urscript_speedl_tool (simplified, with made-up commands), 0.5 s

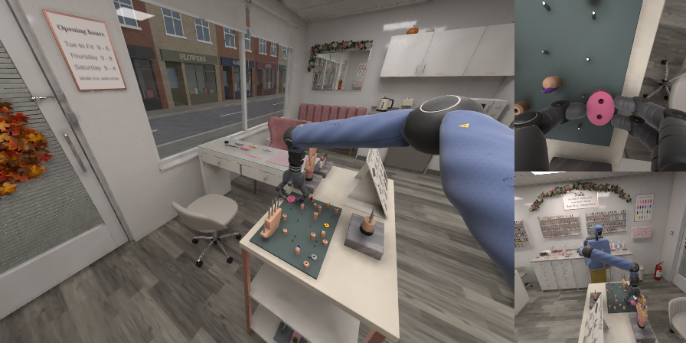R 178 559 731, -1 100 0, -88 -1 48, 38, tips 0 -32 159, 15 29 160, -15 28 160. Camera 1411, 0 47 88, 100 0 0

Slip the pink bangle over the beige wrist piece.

speedl(in_tool([0.002, -0.006, -0.043, 0.00, 0.00, 0.00]), a=5)
rq_move(218)
set_thumb([0.000, 0.005, -0.002])
set_index([0.000, -0.005, 0.001])
set_middle([0.000, -0.002, -0.002])
